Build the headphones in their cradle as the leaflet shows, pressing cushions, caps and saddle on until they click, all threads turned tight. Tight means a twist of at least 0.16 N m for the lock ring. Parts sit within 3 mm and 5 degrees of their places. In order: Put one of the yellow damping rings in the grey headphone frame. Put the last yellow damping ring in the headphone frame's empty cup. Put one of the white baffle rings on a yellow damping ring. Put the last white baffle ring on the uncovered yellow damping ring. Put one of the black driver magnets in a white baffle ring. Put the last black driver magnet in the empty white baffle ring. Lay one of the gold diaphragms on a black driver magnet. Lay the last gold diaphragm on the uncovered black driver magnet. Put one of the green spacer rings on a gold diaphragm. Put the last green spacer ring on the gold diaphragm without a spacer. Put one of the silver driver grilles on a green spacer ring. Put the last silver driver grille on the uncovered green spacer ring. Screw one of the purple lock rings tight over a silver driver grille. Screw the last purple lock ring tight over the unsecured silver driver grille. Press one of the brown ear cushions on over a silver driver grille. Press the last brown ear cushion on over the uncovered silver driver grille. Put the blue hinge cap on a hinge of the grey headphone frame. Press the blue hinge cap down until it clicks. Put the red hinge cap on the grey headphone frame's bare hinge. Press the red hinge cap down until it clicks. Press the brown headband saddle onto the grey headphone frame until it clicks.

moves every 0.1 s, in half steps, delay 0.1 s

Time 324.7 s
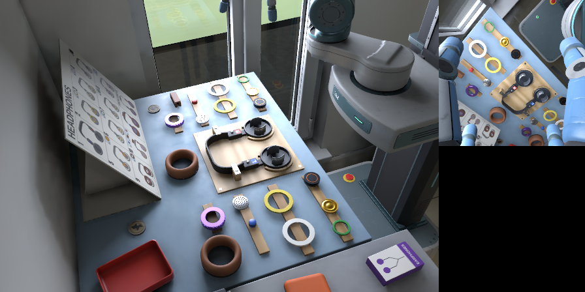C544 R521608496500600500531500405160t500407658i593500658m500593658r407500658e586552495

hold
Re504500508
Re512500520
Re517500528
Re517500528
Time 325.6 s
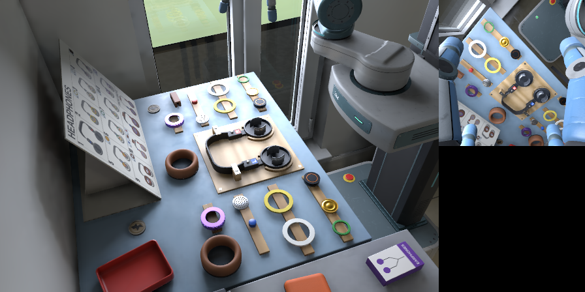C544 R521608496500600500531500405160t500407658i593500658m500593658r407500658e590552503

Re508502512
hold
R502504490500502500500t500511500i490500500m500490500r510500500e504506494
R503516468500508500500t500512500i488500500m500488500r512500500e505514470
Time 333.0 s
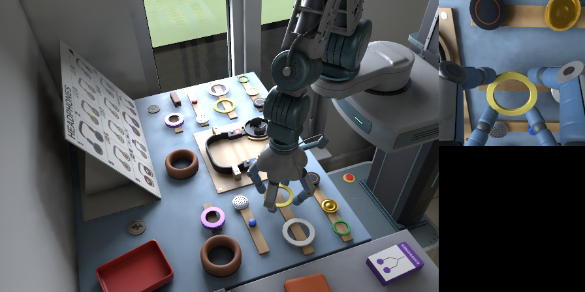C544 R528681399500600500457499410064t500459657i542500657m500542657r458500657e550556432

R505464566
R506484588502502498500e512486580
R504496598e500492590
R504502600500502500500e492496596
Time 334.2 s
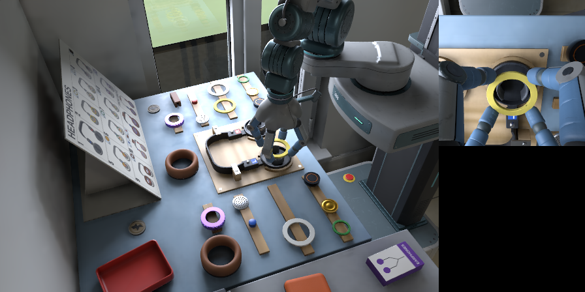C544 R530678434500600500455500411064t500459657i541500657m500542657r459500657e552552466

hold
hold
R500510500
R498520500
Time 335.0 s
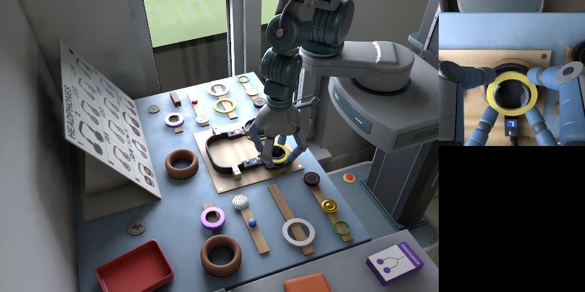C544 R530683433500600500455500411065t500458657i541500657m500542657r459500657e549554462

Rt500497500i502500500m500503500r497500500
Rt500496500i503500500m500504500r496500500
hold
Ri503500500r497500500
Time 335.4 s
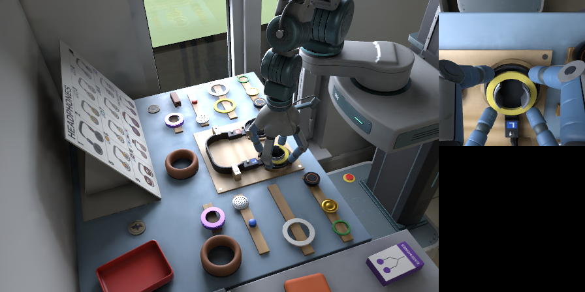C544 R530683433500600500455500411072t500455657i544500657m500545657r455500657e548554462

Ri503500500m500502500
Rt500499500
Rt500499501r499500500
Rt500499501
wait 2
R500474500
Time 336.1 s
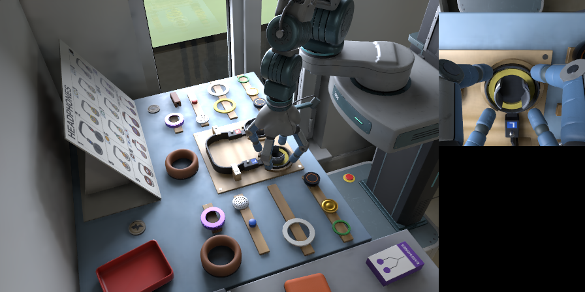C544 R529683433500600500455500411076t500452658i547500657m500548657r453500657e548554462

R498450504e527488557
R490448520e526492571
R479462540t500497500i504500500m500503500r496500500e519498566
R463480563e509502562
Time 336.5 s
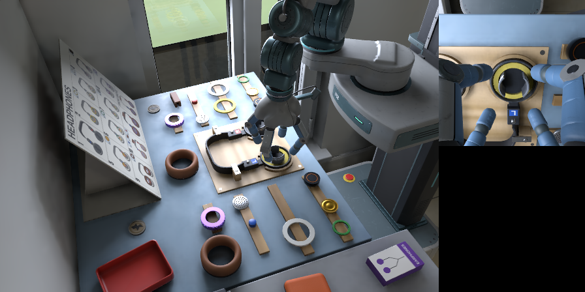C544 R529675435499600500455500411076t500452658i547500657m500548657r453500657e553553471

R452492583t500497500r497500500e503502558
R446500597
R444502597
R444500597
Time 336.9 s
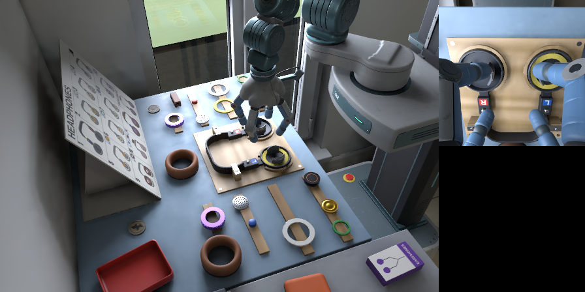C544 R519673451500600500455500411082t500449658i551500657m500550657r449500657e554553483

R444500599500500500500
R444500599
R444500597502498500500
R446502595
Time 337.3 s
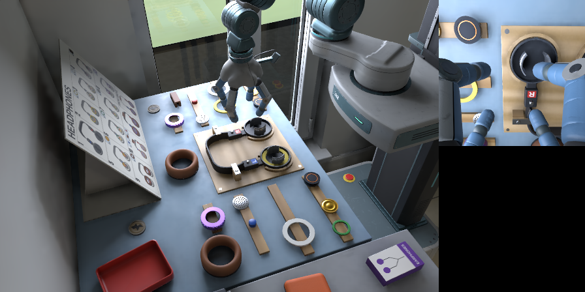C544 R508673472500600499456500410082t500449658i551500657m500550657r449500657e551554492

R450508589
R463522565
R477532538
R490524516
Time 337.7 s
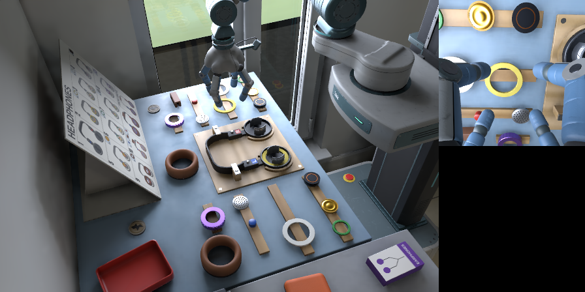C544 R497675490501600500457500410082t500449658i551500657m500550657r449500657e545557499

hold
hold
hold
hold
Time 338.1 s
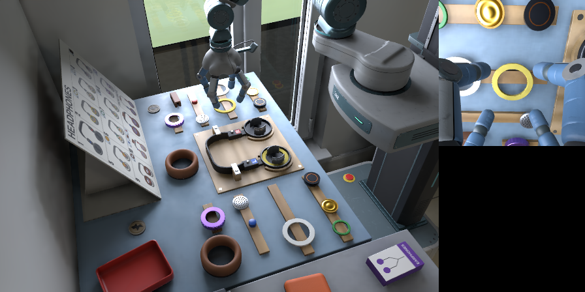C544 R496678492500600500456500410082t500449658i551500657m500550657r449500657e543558499

hold
R500524500
R498548500
R498548500
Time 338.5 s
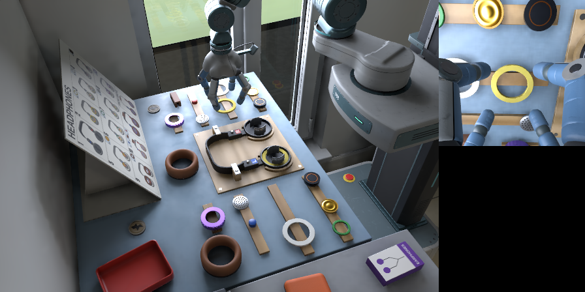C544 R496681492500600501456501410082t500449658i551500657m500550657r449500657e541559499

R500534500
R502516500
R500506500
hold
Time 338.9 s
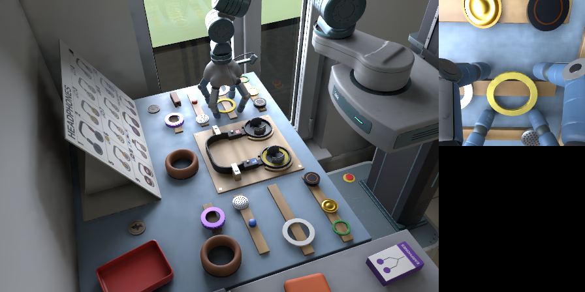C544 R496688492500600500456501410082t500449658i551500657m500550657r449500657e536563498

Rt500506500i494500500m500495500r506500500
Rt500512500i488500500m500489500r512500500
Rm500489500
Rt500503499i496500499m500495499r505500499
Rt500505498i492500498m500491498r508500498
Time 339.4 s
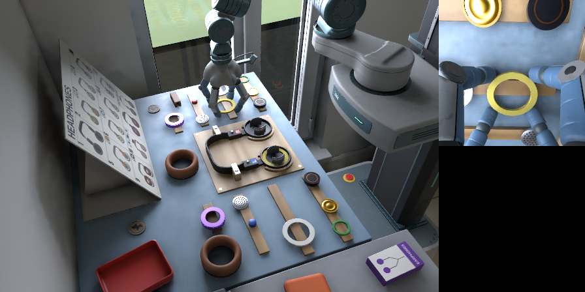C544 R496687492500600500456500410066t500458658i543500657m500543657r458500657e536563498

Rt500508498i488500497m500487497r512500497
Rt500508498m500488497
hold
hold
R500476500
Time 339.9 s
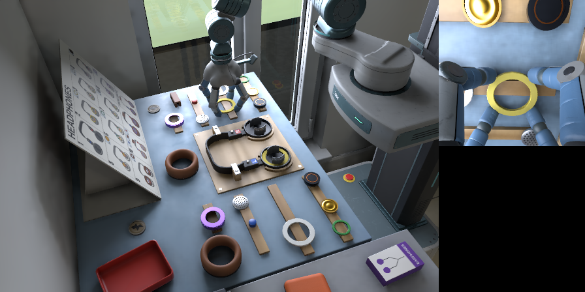C544 R496687492500600500456500410064t500459657i542500657m500542657r459500657e536563498

R502452498
R510436488
R519438476
R535456455
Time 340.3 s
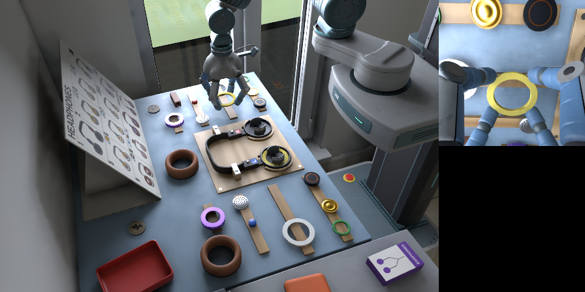C544 R497679491500600500456500410064t500459657i542500657m500542657r459500657e542558498

R553478437e544484485
R562492423500502498500
R566498421
R564504421
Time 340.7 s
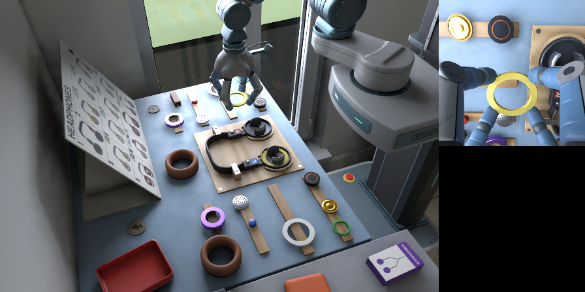C544 R507673479500600501456501410064t500459657i542500657m500542657r459500657e552554495

R560510429498502500500e516498478
R543522449e502510482
R525530471e490512482
R510524488e486512486
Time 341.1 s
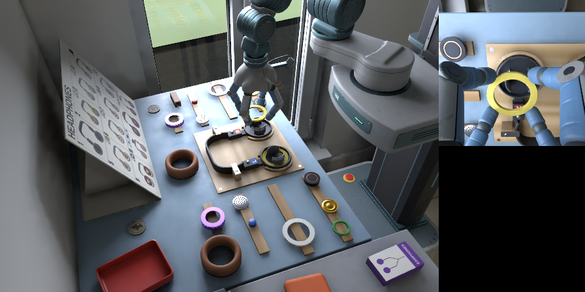C544 R519675465499600500454500411064t500459657i542500657m500542657r459500657e555553490

Re496506498
hold
hold
R498500498
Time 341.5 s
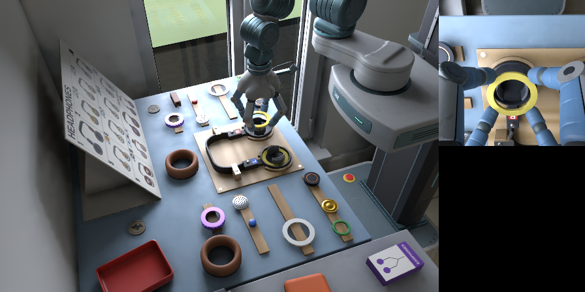C544 R520678463500600500454500411064t500459657i542500657m500542657r459500657e554555489

hold
R500502500
R500510500
R500518500
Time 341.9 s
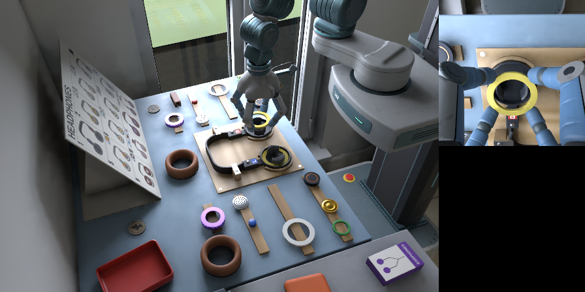C544 R520679463500600500454500411064t500459657i542500657m500542657r459500657e554555489

R500522500
R500522500t500505499i492500498m500491498r508500498
Rt500502499i497500499m500497499r503500499
R500504500t500499500i501500500m500501500r499500500
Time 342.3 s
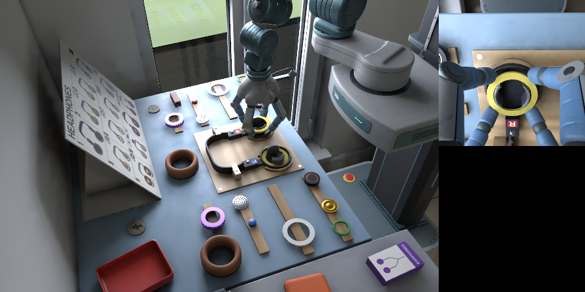C544 R520683463500600500454500411064t500459657i542500657m500542657r459500657e551557486

Rt500497500i503500500m500503500r497500500
Rt500496500i504500500m500504500r496500500
hold
Rt500497500r497500500
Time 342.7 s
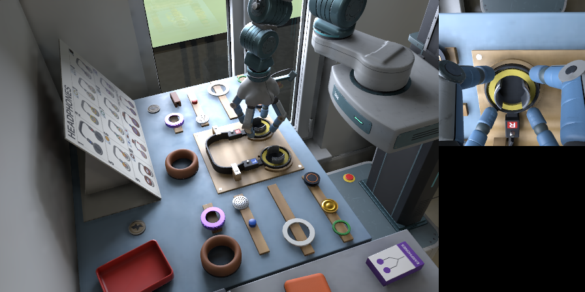C544 R520683463500600500454500411071t500455657i545500657m500546657r455500657e550557486

Ri502500500r498500500
Rt500498500m500501500r498500500
hold
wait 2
R500476500
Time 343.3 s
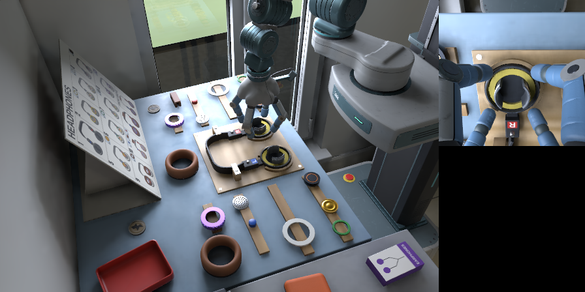C544 R520683463500600500454500411076t500452657i548500657m500547657r452500657e550557486

R500452496
R504448480
R507460460t500496500i504500500m500505500r496500500
R512480430
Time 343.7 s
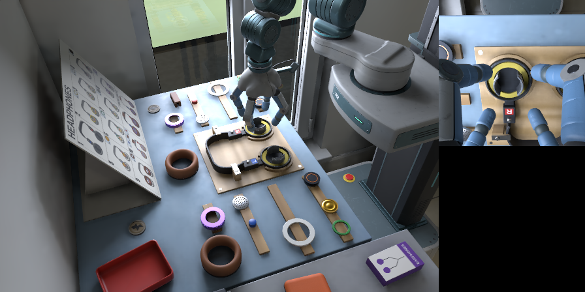C544 R520675460500600500454499411076t500452657i548500657m500548657r452500657e555554489

R518494406
R520500392
R522500390
R522500392500500500500
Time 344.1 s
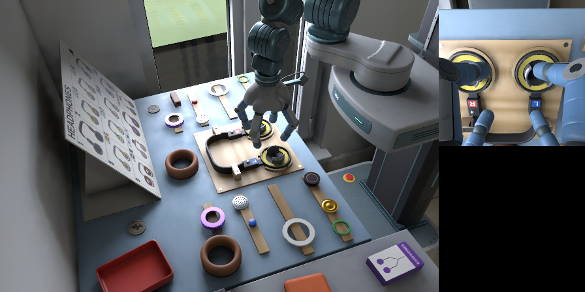C544 R524673440500600500454500411084t500449657i551500657m500552657r449500657e554554480

R520500392t500499501
R520500390
R520500390
R522500392498502500500e494524430
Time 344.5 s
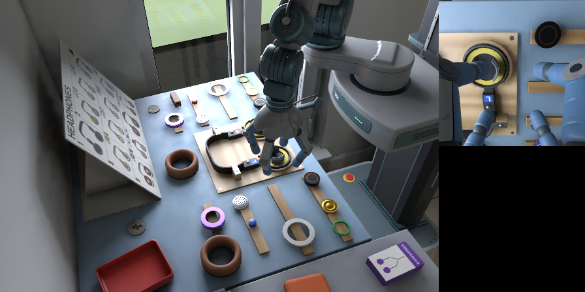C544 R528673418500600501454501411085t500448658i551500657m500552657r449500657e551556465

R520500392
R520500392
R520502390
R522504394500500500500
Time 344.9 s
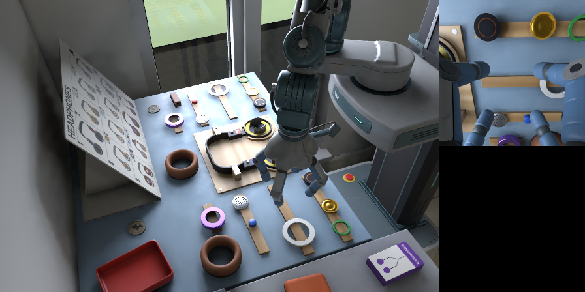C544 R533673395500600500453501412086t500448658i551500657m500552657r449500657e550561449

R520508402
R514522428
R507532458
R502522484
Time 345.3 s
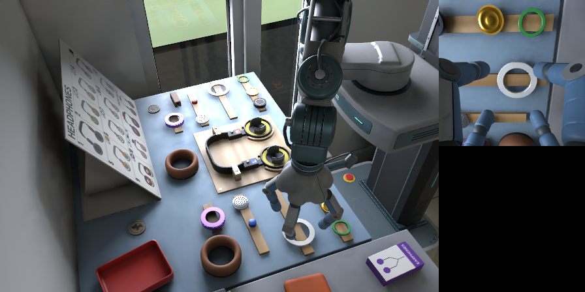C544 R537676377500600501453501412086t500448658i551500657m500552657r449500657e550567433

hold
R500500500
hold
hold
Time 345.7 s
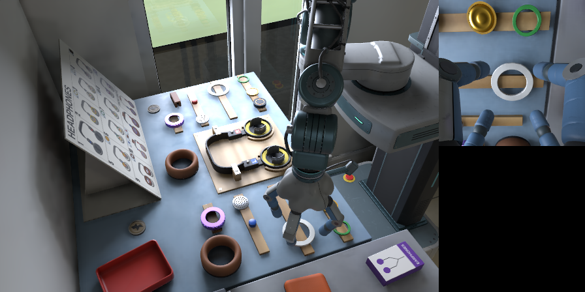C544 R537678376500600500453501412086t500448658i551500657m500552657r449500657e550569431

R500524500
R500546500
R500548500
R500534502
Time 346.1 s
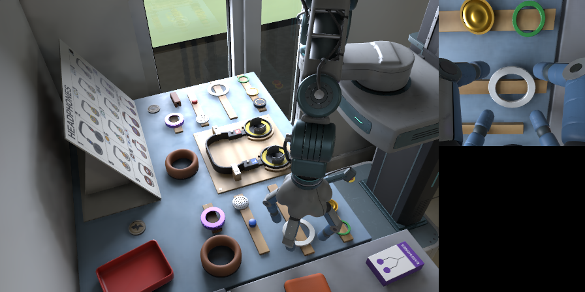C544 R537684376500600501453501412086t500448658i551500657m500552657r449500657e550571428

R500518502
hold
hold
Rt500506500i494500501m500494501r506500501
Rt500512500i488500501m500488501r512500501
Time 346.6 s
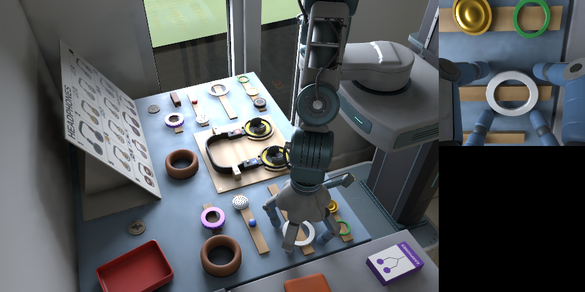C544 R537687376500600500453500412085t500448658i551500657m500552657r449500657e549573426

Rt500512499r511500500
Rt500503499i496500499m500495499r505500499
Rt500505498i492500497m500492497r509500497
Rt500508498i487500496m500488496r513500496
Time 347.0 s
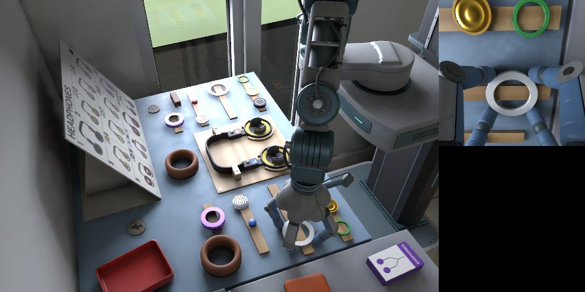C544 R537687376500600500453500412069t500456657i544500658m500544658r456500658e549573427

hold
hold
R500478500
R500454502e505482528
R498436512
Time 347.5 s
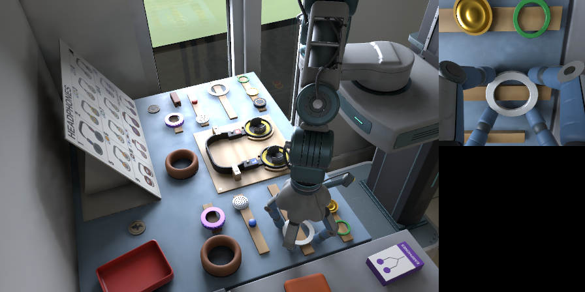C544 R537686376500600500453500412066t500458657i543500657m500543657r457500657e549572427

R495436528
R493454554
R490476580
R488490596500502500500
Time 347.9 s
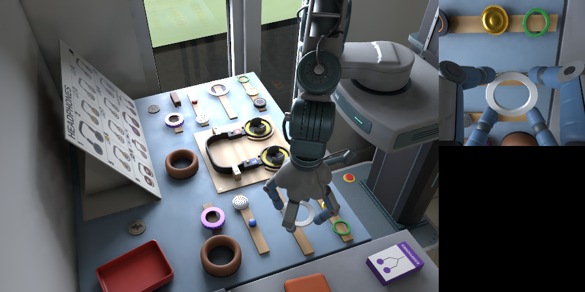C544 R536674382500600500453500412066t500458657i543500657m500543657r457500657e550566438

R488496602
R488500602
R488500602
R488500602
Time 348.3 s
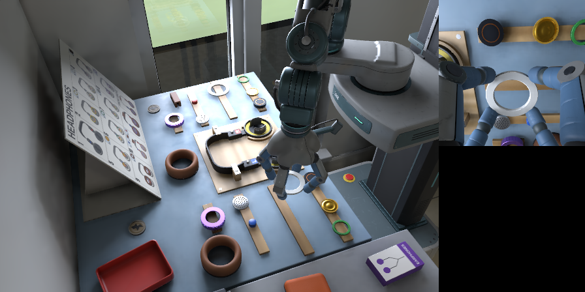C544 R533673402500600499453499412066t500458657i543500657m500543657r457500657e551560453

R488500602
R488504600
R490510590502502500500
R493522564
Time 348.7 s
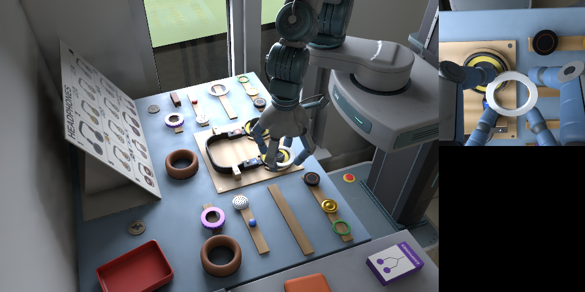C544 R531673424500600499453499412066t500458657i543500657m500543657r457500657e553556468

R495530536
R498524516
hold
hold
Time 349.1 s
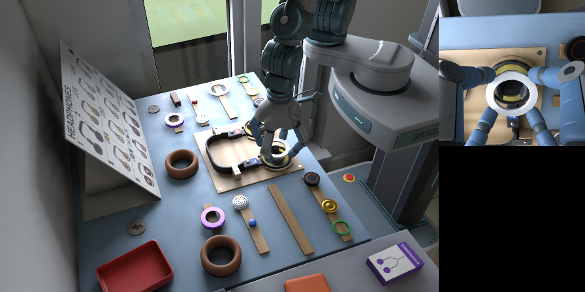C544 R530678433500600500452500412066t500458657i543500657m500543657r457500657e552556471

hold
hold
R500510500
R500518500
R500522500
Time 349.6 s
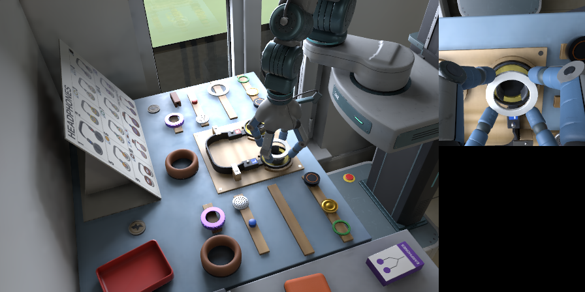C544 R530679433500600500452500412066t500458657i543500657m500543657r457500657e552556470

R500520500t500505499i491499498m500492499r509499498e492512490
R500514500t500502499i497500499m500497499r503500499e494508496
Rt500499500i501500500m500501500r499500500e502506498
Rt500497500i503500500m500503500r497500500
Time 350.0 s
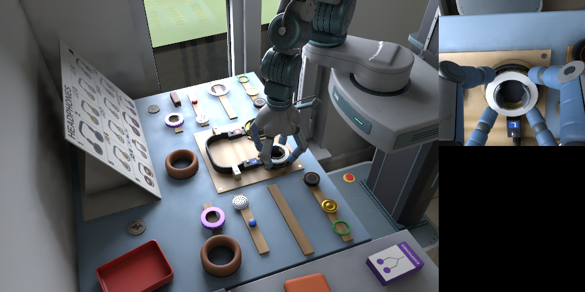C544 R530683433500600500452500412067t500457657i543500657m500543657r457500657e551558468

Rt500496500i504500500m500504500r496500500
hold
Rt500497500i503500500r497500500
Rm500502500
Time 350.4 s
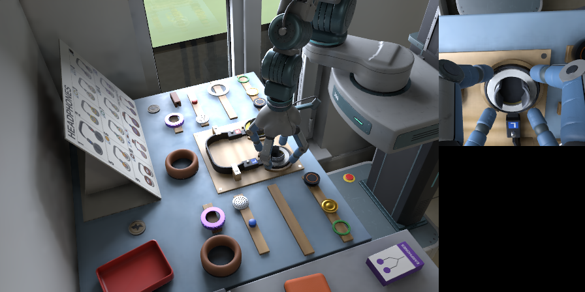C544 R530683433500600500452500412075t500453657i547500657m500547657r453500657e551558468

hold
Rr499500500
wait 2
R500474500
R498452502
R492448518
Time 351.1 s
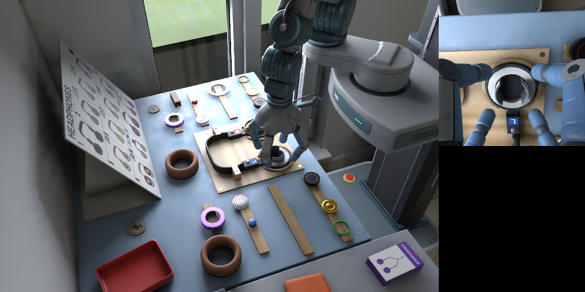C544 R530680433500600500452500412078t500452657i548500657m500549657r452500657e552558469

R481462538t500496500i504500500m500503500r496500500
R469478565
R458492585
R454500597
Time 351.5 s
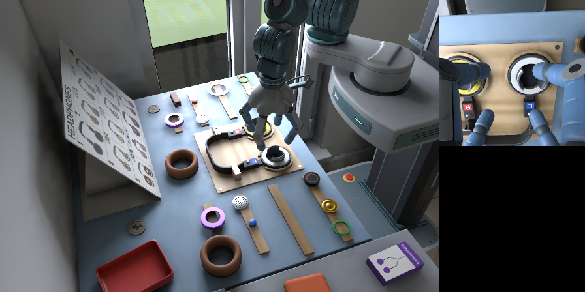C544 R525673443500600500452500412083t500448657i551500657m500551657r449500657e555554479

R452502601
R452500601500498500500
R452500599
R452500599
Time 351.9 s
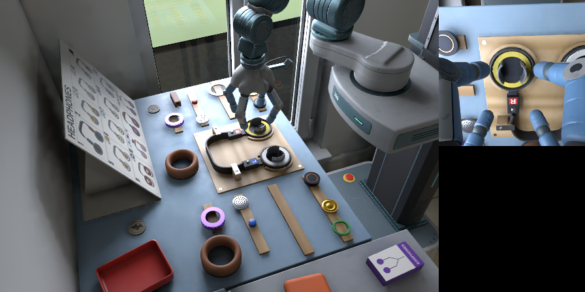C544 R515673464500600500453500412084t500448657i552500657m500551657r448500657e555554490

R454500599
R452500599
R452500599502500500500
R452500599
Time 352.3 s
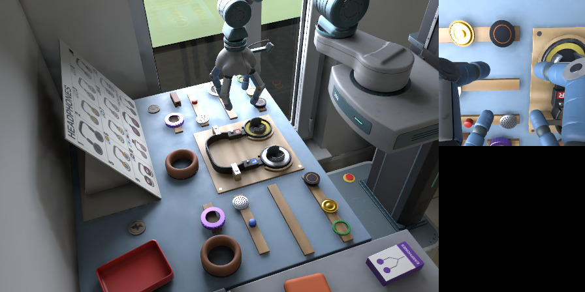C544 R504673485500600500453500412084t500448657i552500657m500551657r448500657e552555498

R454500599e481518544
R454504597
R458508589
R469522563
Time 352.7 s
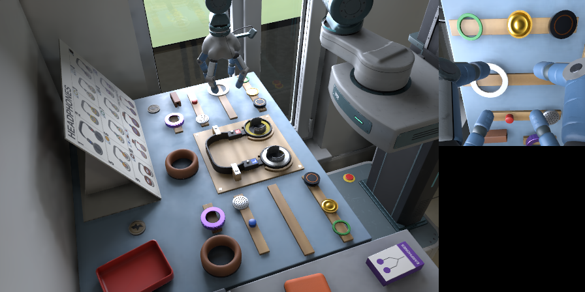C544 R495673506501600500453500412084t500448657i552500657m500551657r448500657e548559507

R481532538
R492524518
hold
hold
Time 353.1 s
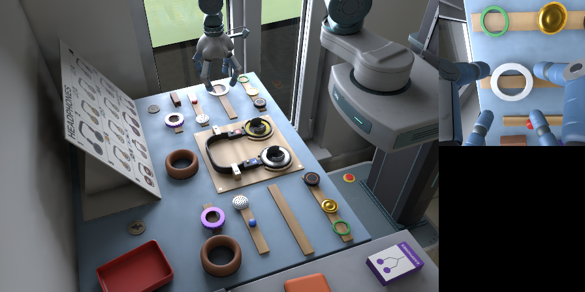C544 R491678514500600500453500412084t500448657i552500657m500551657r448500657e542563511

hold
hold
R500524498
R500546500
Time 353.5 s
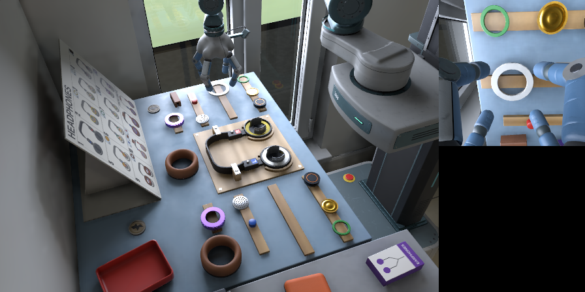C544 R491678514500600500453500412084t500448657i552500657m500551657r448500657e542562511

R500548500
R500534500
R500516500
R500506500
